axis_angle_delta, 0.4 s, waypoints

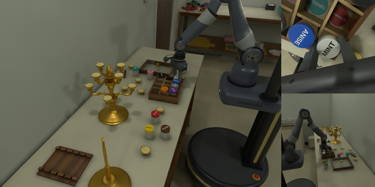R 436 44 68, -1 0 -100, 71 -70 0, 41. Base. Camera 321 1194 729, 24 -79 -57, -96 -30 0

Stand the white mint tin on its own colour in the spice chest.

position: 0.0 0.0 -0.2; gripper: 5.3
base: 0.0 0.0 0.0
